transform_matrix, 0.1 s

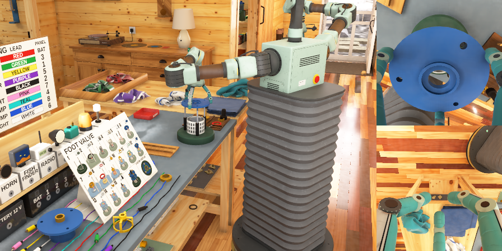R 372 -500 1170, 0 0 -100, 0 100 0, 30, tips 0 -23 146, 20 12 147, -20 12 147. L 392 288 980, 0 0 -100, 100 -1 0, 142, tips 0 79 147, 69 -39 147, -68 -38 147. Base. Camera -1099 1510 1601, 73 -58 -36, -62 -78 -1
right matrix: -1.000 0.001 -0.001 0.372 0.001 1.000 0.001 -0.500 0.001 0.001 -1.000 1.170; gripper: 0.030; thumb: 0.000 -0.023 0.146; index: 0.020 0.012 0.147; middle: -0.020 0.012 0.147
left matrix: 0.009 1.000 -0.004 0.392 1.000 -0.009 -0.001 0.288 -0.001 -0.004 -1.000 0.980; gripper: 0.142; thumb: 0.000 0.079 0.147; index: 0.069 -0.039 0.147; middle: -0.068 -0.038 0.147
base: 0.000 0.000 0.000

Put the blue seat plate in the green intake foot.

right matrix: -1.000 0.001 -0.001 0.372 0.001 1.000 0.001 -0.500 0.001 0.001 -1.000 1.171; index: 0.019 0.011 0.147; middle: -0.019 0.011 0.147
left matrix: 0.009 1.000 -0.003 0.392 1.000 -0.009 -0.001 0.288 -0.001 -0.003 -1.000 0.976; gripper: 0.127; thumb: 0.000 0.059 0.151; index: 0.045 -0.023 0.152; middle: -0.044 -0.024 0.151
